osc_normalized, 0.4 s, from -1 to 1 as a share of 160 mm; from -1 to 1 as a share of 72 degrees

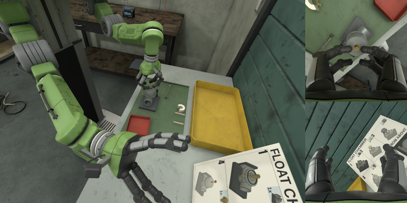R 671 -357 293, 99 -1 11, 9 -59 -80, 126, tips 18 -74 147, 18 74 147, -18 74 147, -18 -74 147. L 429 47 118, 0 0 -100, -62 -78 0, 17, tips 18 16 130, 18 -16 131, -18 -16 130, -18 16 130. Base. Camera 657 -460 591, -26 64 -72, 90 43 7

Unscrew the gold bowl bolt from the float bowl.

[0.000, 0.000, 0.000, 0.000, 0.000, 0.000, -1.00, 0.000, 0.000, 0.000, 0.000, 0.000, 0.000, 0.000, 0.000, 0.000, 0.000, 0.000, 0.000, 0.013, 0.011, 0.000, 0.000, 0.001, -0.111, 0.74, 0.000, 0.000, 0.000, 0.000, 0.000, 0.000, 0.000, 0.000, 0.000, 0.000, 0.000, 0.000, 0.000, 0.000, 0.000]
